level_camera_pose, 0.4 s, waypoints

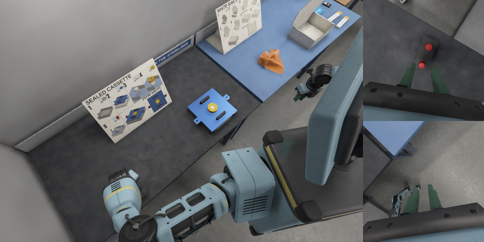R 659 929 576, 0 100 0, 98 0 20, 22. L -218 1006 121, 1 100 -1, -58 0 -81, 37. Base. Camera 1089, 2 91 42, 100 -2 0
R665732394500600500598500520022 L446751280501600499442500419037 B500500500

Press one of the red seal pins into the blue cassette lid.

L443764282501600499442499419037
